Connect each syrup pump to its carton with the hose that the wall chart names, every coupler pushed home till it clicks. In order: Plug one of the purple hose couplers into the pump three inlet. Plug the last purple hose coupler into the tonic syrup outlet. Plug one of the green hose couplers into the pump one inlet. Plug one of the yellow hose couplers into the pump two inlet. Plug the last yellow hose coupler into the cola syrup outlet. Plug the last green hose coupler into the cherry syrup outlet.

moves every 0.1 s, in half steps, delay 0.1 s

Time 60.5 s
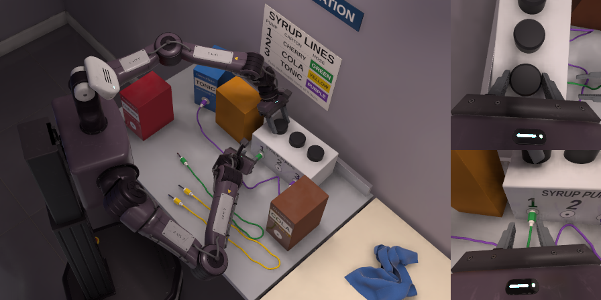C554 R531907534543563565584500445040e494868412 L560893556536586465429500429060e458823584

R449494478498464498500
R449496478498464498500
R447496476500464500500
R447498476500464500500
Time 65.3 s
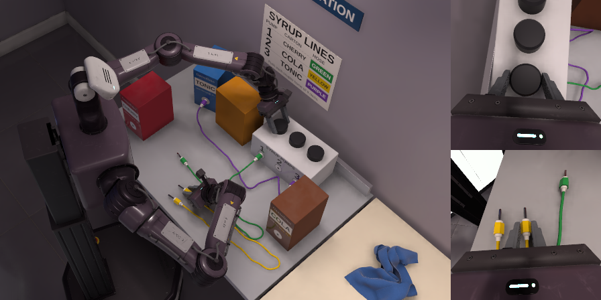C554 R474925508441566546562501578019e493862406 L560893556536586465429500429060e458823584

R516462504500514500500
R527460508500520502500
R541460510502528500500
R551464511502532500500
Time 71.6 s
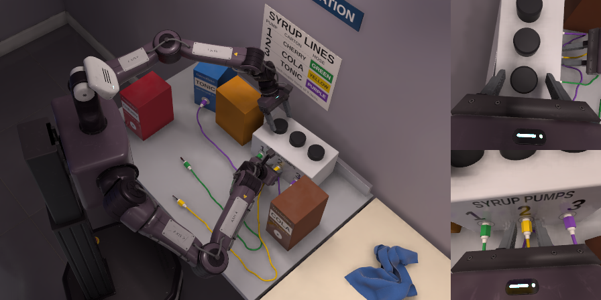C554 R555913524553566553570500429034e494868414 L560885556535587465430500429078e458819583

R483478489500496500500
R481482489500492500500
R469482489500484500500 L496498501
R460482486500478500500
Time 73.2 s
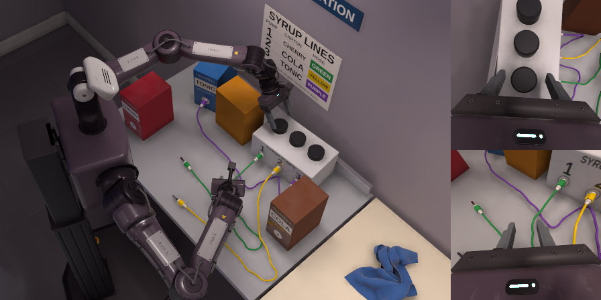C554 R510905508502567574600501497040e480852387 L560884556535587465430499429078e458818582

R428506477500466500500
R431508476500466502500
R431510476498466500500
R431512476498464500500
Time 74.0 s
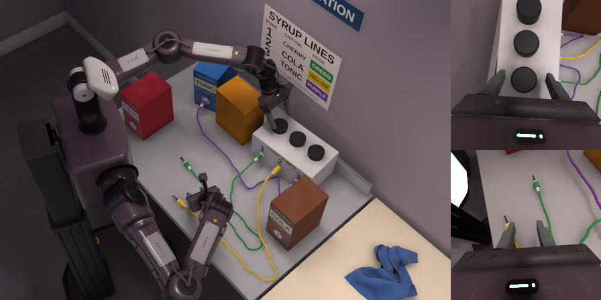C554 R479911496464569563586500550040e477849384 L560884556535587465430499429078e458818582

R469516489500480500500e514504512
R479514493498484500500e512510512
R486510496498490500500
R492506499500494500500
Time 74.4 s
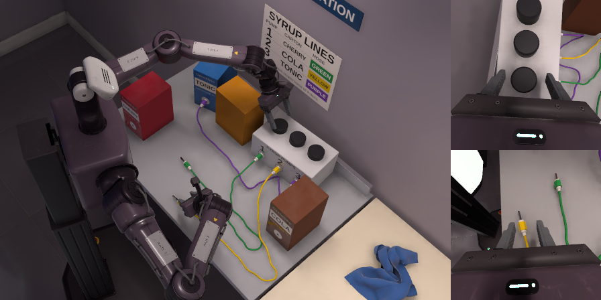C554 R473914493455569557579500562040e479849385 L560884556535587465430499429078e458818582

R496502499
hold
hold
R493502503500496500500
R489504506500492500500
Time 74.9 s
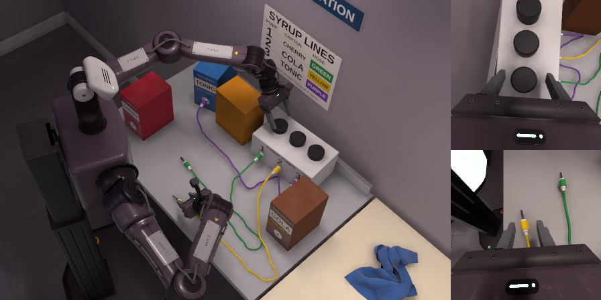C554 R473915493454569556577500564040e479850386 L560884556535587465430499429078e458818582

R485506508500488500500
R483510508498484500500
R485516508498484500500
R489520506500486500500
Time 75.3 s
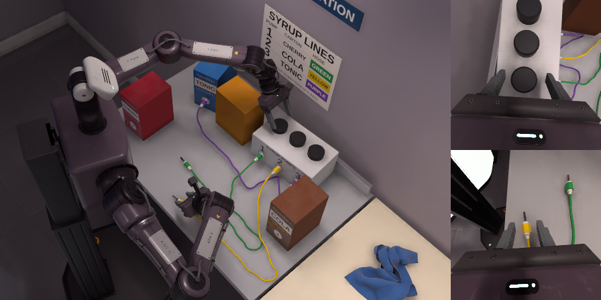C554 R470917494449569551571500571040e482854389 L560884556535587465430499429078e458818582

R492524503
R494526501
R496524501
R498518502
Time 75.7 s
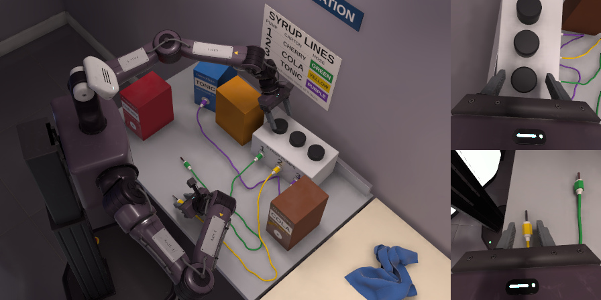C554 R469923495446569548566500575040e484858393 L560884556535587465430499429078e458818582

R498512502
R498508500
hold
hold
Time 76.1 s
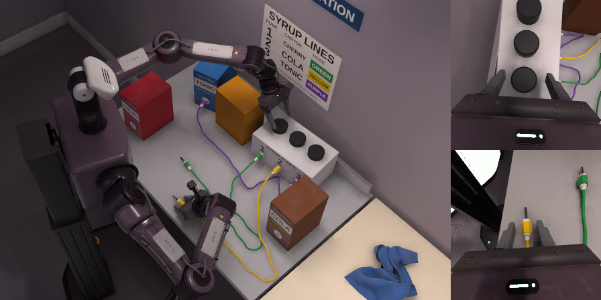C554 R469926495445569548566500575040e484859393 L560884556535587465430499429078e458818582

R498498502500500498460
hold
hold
hold
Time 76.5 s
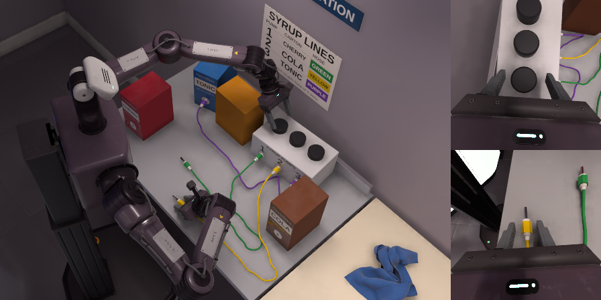C554 R469926495446569548566500575040e484859393 L560884556535587465430499429078e458818582

hold
hold
hold
hold
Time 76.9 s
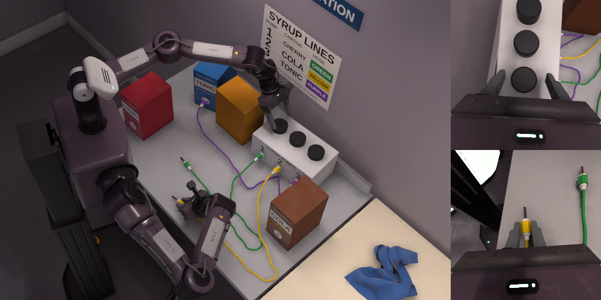C554 R469926495446569548566500575019e484859393 L560884556535587465430499429078e458818582

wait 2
R500486500500504500500 L496496487497500495460
R505472497500508500500 L496494471495502493460
R516462490500514500500 L496490457493502493460
R529458484500520500500 L497486439491502491500
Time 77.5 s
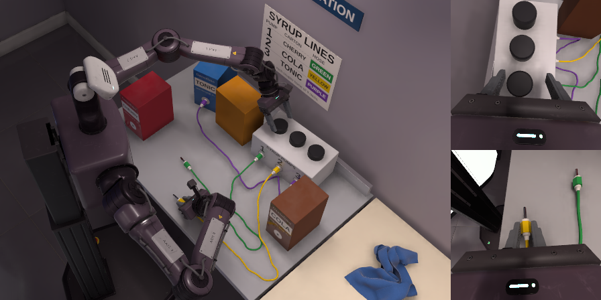C554 R470922495448569550570500572019e483857391 L560883552537585462429500429076e457819584

R542460478500526502500 L498484419490502488460
R553464471502532502500 L497484407488502488460
R559470466502536500500 L497484398488502488461
R561474466500536500500 L497480396488502486500
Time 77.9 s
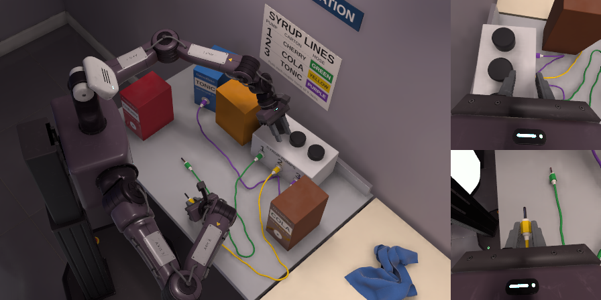C554 R481913489460569561584500555019e477847383 L560880533543578455428500430038e456821586

R561476468500536500500 L497478394486502486500
R559480468502536500500 L497478396486502488500
R557484468502536500500 L497478396486504488500
R557486468500536500500 L497476396488504488500
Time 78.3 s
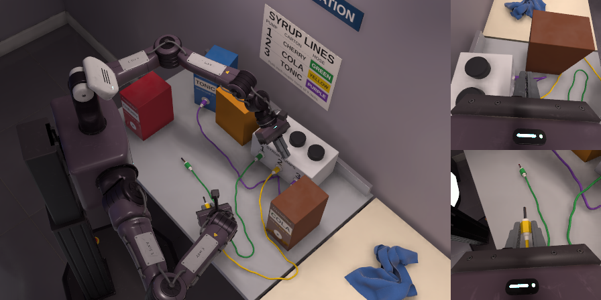C554 R495909481478568570596501529019e467835376 L560876509550569447427500432000e459825584

R557488468500536498500 L498474401488502488500
R555490468500536498500 L496474402488502488500
R553492469500536500500 L497478413488502488500
R553492469500538500500 L497482425490502488500
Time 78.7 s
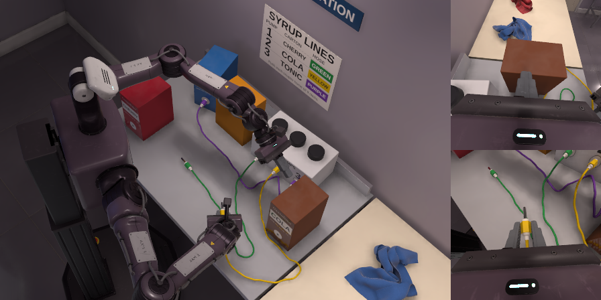C554 R508907474498568573600501502019e460827373 L560870487554559440426500433000e462828576

R551496467500538500500 L496488443491502491500
R550498465500536498500 L496494455491502493500
R550500465498536498500 L498504473493500495500
R550502465498536500500 L498508488497500495500
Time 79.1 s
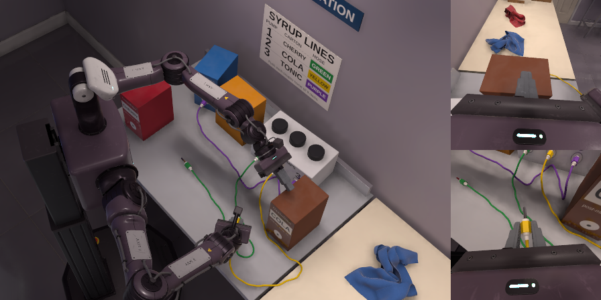C554 R520906466519568571596501474019e456822372 L560869474557551435425500434000e465831571

R550506463498536500500 L496504497
R548510462498536500500e498506498
R546514462498536500500e499512496
R544516464500534500500
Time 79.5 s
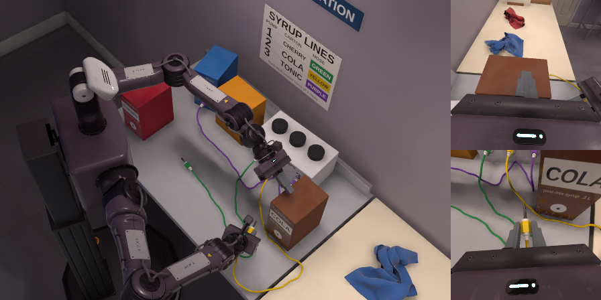C554 R531908458537569562585501448019e455821372 L560870473557550435425501434000e465832570

R539518467500530500500
R532520474498526500500
R523518483498522500500
R518514490498518498500
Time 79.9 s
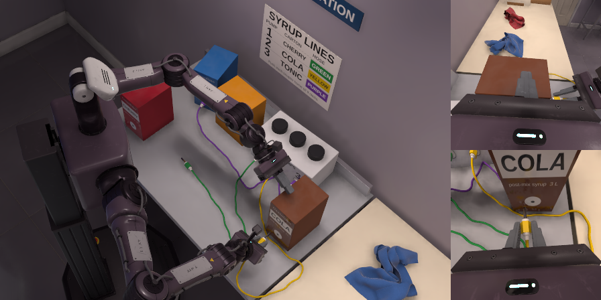C554 R540913451550569552572500430019e456823372 L560870473557550435425501434000e465833570

R511510495498512498500
R506506501500506500500
R502502502
hold
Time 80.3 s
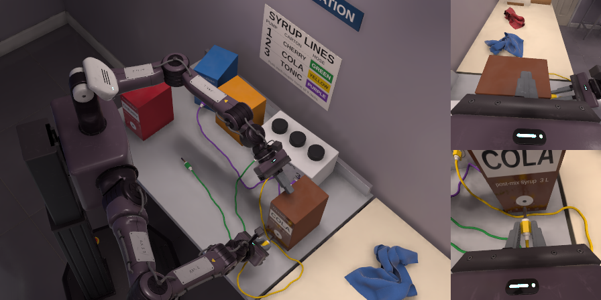C554 R543915450554569548566500425019e458826373 L560870473557550435425501434000e465832570

hold
hold
hold
L497498504
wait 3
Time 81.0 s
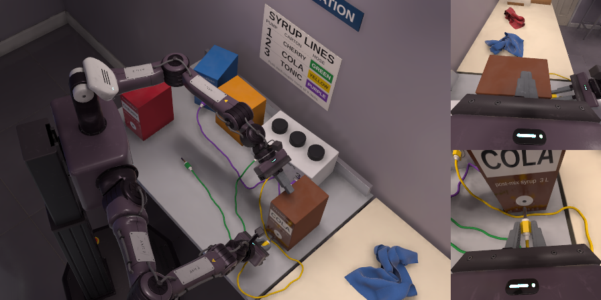C554 R543915450554569548566500425019e458826373 L560870474557550435425501434000e465833571

R501498504500502500500 L498508500498500502500
R505498507500504500500 L498518500
R505500507 L498522500
R503498507 L498518502
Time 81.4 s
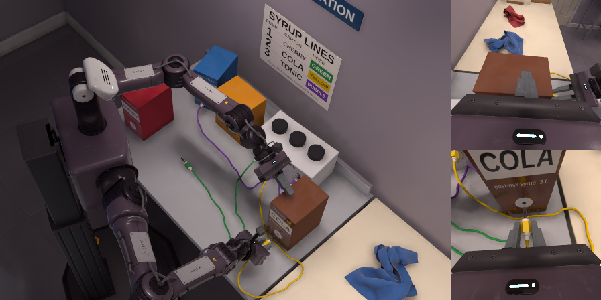C554 R544915451555569547565500424019e459827373 L561873473557550435425499434000e465834570

R503498507 L496518501
R505498507 L494518501
R505498507 L494522499
R507498507 L494528499
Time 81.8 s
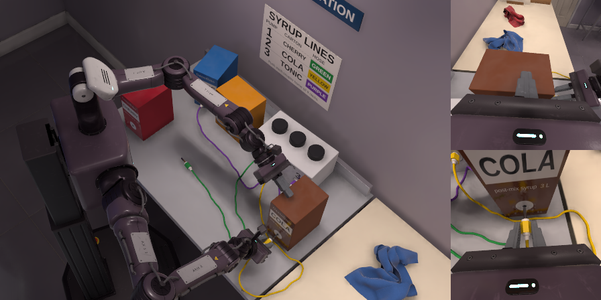C554 R545915452555569547565500424019e460828373 L560876473558548434425500434000e465836570

R511500510 L494530501
R514500512
R516496516
R518496517500500498500
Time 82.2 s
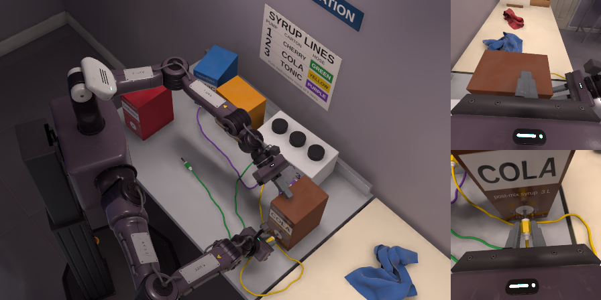C554 R547915454555569547565500424019e462831374 L560876472558547433425500434000e465837570

R521492519503500496500
R525488524
R529484526505500495500
R534482531507500491500
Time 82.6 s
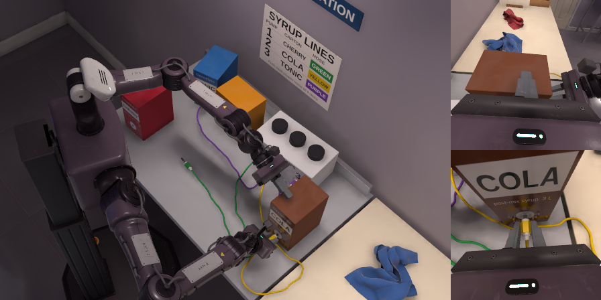C554 R549915456554570546565500424019e465834375 L559876472558547433425500434000e465837570

R529486526505500493500
R518490517503500494500
R503494505503500496500
R492496497502500498500
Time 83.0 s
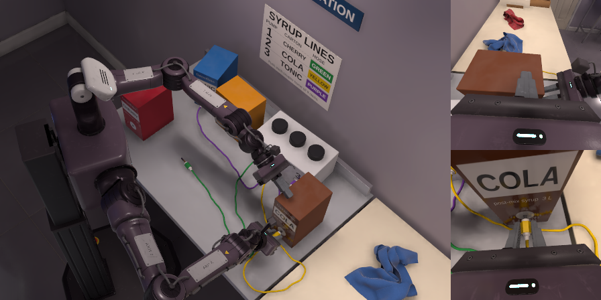C554 R553915459555569547565500424019e467836376 L560876472558546433425500434000e465837571

R493496495
R492496497
hold
hold
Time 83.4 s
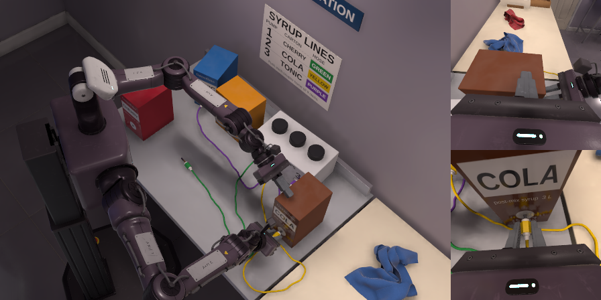C554 R552915458555569547565500424019e467835376 L560876473558546433425500434000e464837571

R496498501500500500500 L492536501
R500498502 L490542501
L490546501
R500498502 L492550501
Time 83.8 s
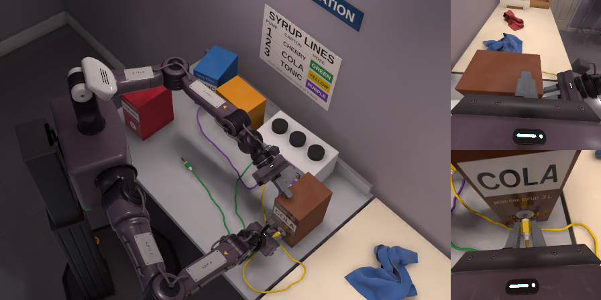C554 R552915458555569547565500424019e467835376 L560876472559545433425500434000e464838571

R503494505500498498500 L492550501
R508490511503496496500
R519486519 L493550505
R526480528507498495500
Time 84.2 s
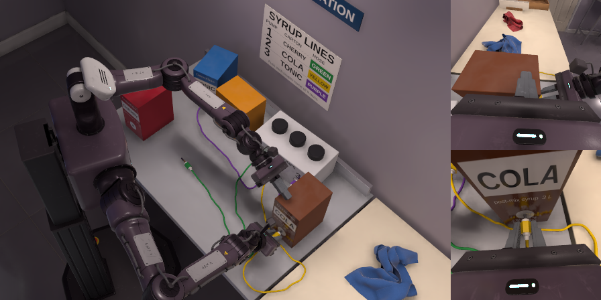C554 R552915458555569547566499425019e467836376 L559876471559545433425500434000e464838571

R530478531507500491500
R532476531
R528480528507500493500 L499550510
R519486519505500495500
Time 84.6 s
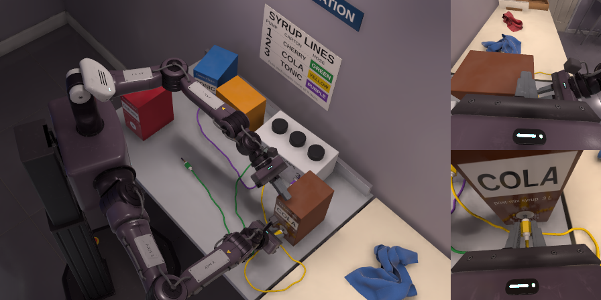C554 R555915461555569548566500425019e469838377 L559876471559544433425500434000e464839571

R507490507503500496500
R500494500
R498494500502500498500
hold
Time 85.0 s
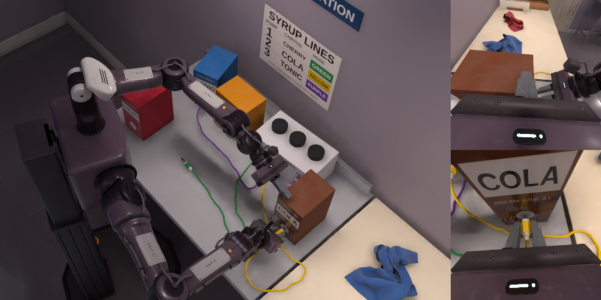C554 R555915461555569548566499425019e469838377 L559876472559544433425500434000e464838571

hold
L495536503
L497522506
L497504506
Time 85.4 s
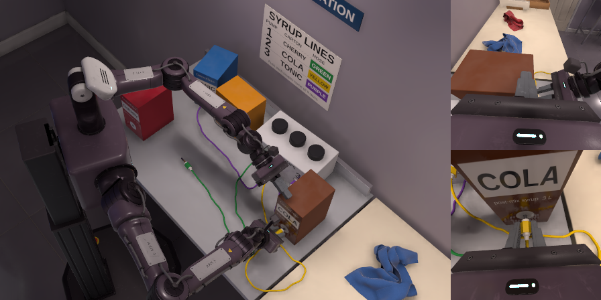C554 R555915461555569548566500425019e469838377 L559876472559546433425500434000e464838571

R498494500 L493486503
R498494500500500498500 L494466501
L494452499
L494458501
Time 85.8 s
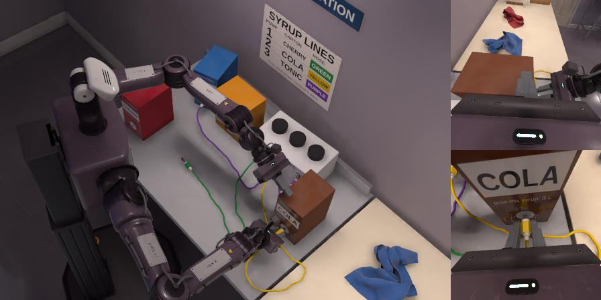C554 R555915461555569548566500425019e469838377 L559870472557549434425499434000e465833570

L496470501
L496482501
L496492501
hold
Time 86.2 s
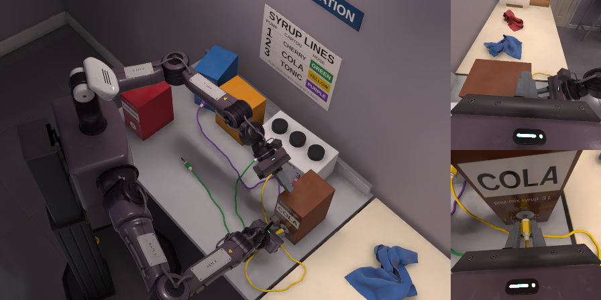C554 R555915461555569548566500425019e469838377 L559866472557550435425500434000e465831570

hold
R496494501 L495500505
R495494507500500498500 L494500511 B501498498
R491494517500498498500 L491498519500498500500 B502496495
R490494525 L487498522 B503494493
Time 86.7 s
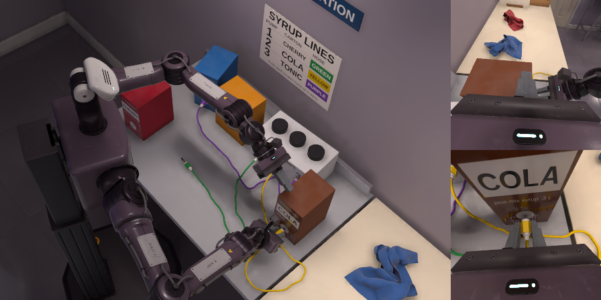C554 R555915461555569548566499425019e469838376 L559866473557550435425500434000e465831571

R487494532502496498500 L486498530500496500500 B504492492
R484494538502496498500 L484500538500496500500 B504490490
R483494544500496498500 L482500544500496500500 B505489489
R483494548500494498500 L479498549500494500500 B505488487
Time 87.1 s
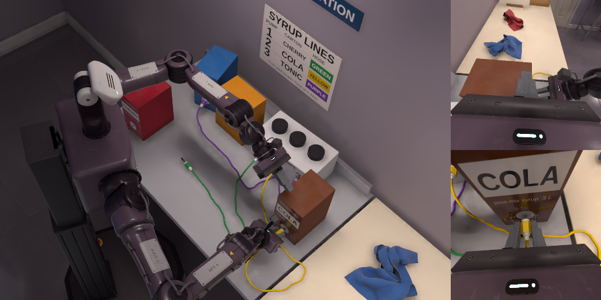C554 R555915461555569548566500425019e471840373 L559866472557550435425499434000e467831573

R482494552502494498500 L478498553500494500500 B506487486
R480494554502494498500 L478498553500494500500 B506487486
R480494556502494498500 L478498553500494500500 B506486485
R480494556502494498500 L478498555500496500500 B506486485
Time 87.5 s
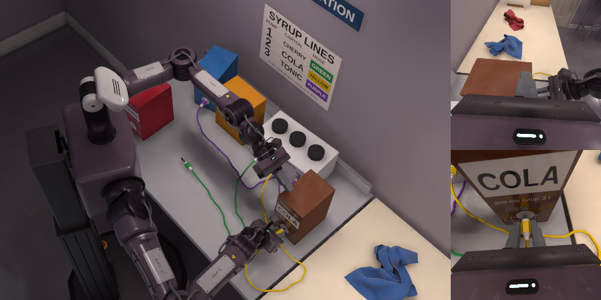C554 R555915461555569548566499425019e474845369 L559866472557550435425499434000e471831576

R480494554500494498500 L478498553500496500500 B506486486
R483494550500494498500 L478498551500494500500 B506487487
R483494546502494500500e523514520 L481498548500494500500 B505488487
R486494542502494500500 L484500542500496500500 B505490488
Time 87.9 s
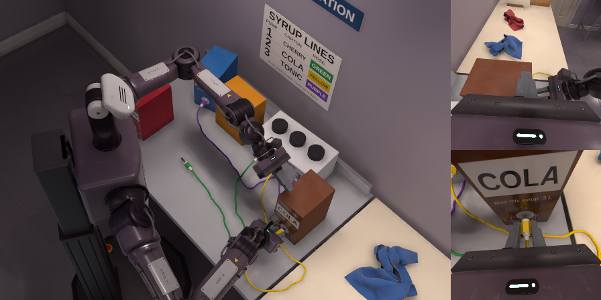C554 R555915461555569548566499425019e478850364 L559866472557550435425500434000e473832578

R487494536 L485500536500496500500 B504491490
R490494529500498498500 L487498531 B503493492
R491494521500498498500 L489498523500498500500 B502494494
R494494513 L490498515 B502496496
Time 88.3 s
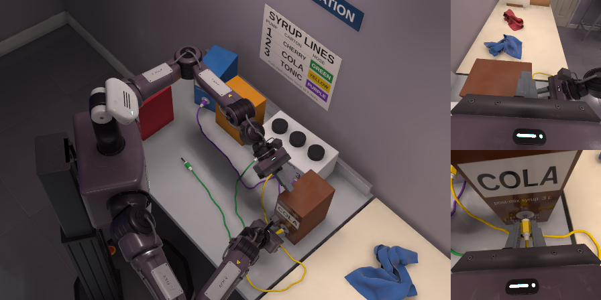C554 R555915461554569548566500425019e481852362 L559866472557550435425500434000e475832579

R495494505 L493498507
hold
R498494500500500498500
hold
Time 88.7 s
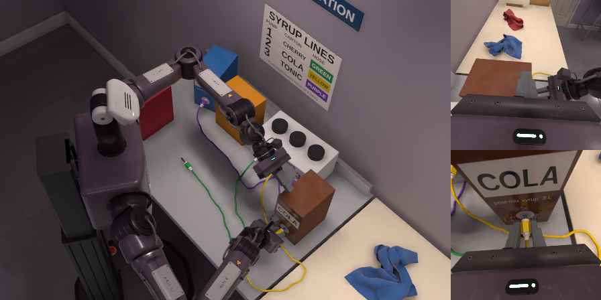C554 R555915461555569548566500425019e482853361 L559866472557550435425499434000e475832579

hold
R498498502500500500500 L505498507500496500500
L512500512500490502500
L524500518502484502500
L533500523502480502500
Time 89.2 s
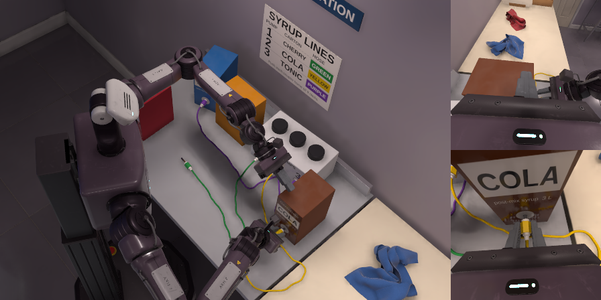C554 R555915461554569548566500425019e482853361 L561866473559551437427499432000e476832579

L542502528501476504500
L550504533503470507500
L555504538503468507500
L557504539503466505500
